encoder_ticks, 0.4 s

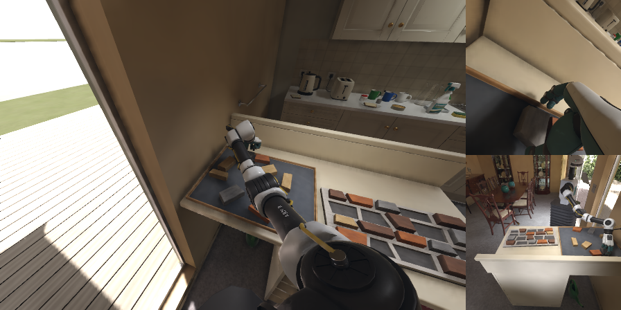R joints 53 27 47 -12 -76 52, 582 -582 932, 0 0 -100, 36 -93 0, 73, tips 15 3 124, 24 91 125, 6 91 126, -10 41 66, -21 39 59. Torso joints 348. Base. Head -38 36. Camera 79 -59 1463, 62 -49 -61, -61 -79 2
2648,2357,2580,1916,1179,2635,73,15,3,124,24,91,125,6,91,126,-10,41,66,-21,39,59,348,0,0,2048,1617,2456

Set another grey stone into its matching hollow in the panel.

2640,2353,2564,1913,1200,2645,73,15,3,124,24,91,125,6,91,126,-10,41,66,-21,39,58,348,0,0,2048,1619,2456
